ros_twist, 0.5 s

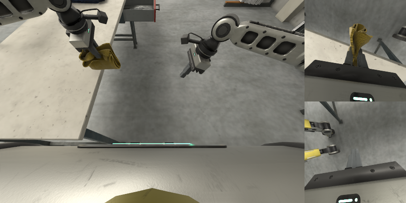R 437 -144 871, 1 34 -94, 100 -1 0, 0. L 495 234 940, 25 0 -97, -97 -4 -25, 13. Base. Head 0 62. Camera 104 0 1230, 47 0 -88, 0 -100 0

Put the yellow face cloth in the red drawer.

right_twist: {linear: {x: 0.000, y: 0.000, z: 0.000}, angular: {x: 0.00, y: 0.00, z: 0.00}}
right_gripper: {position: 0.000}
left_twist: {linear: {x: 0.091, y: -0.143, z: 0.000}, angular: {x: 0.00, y: 0.00, z: -0.01}}
left_gripper: {position: 0.007}
cmd_vel: {linear: {x: 0.000, y: 0.000}, angular: {z: 0.000}}
head: {pan: 0.00, tilt: 0.00}
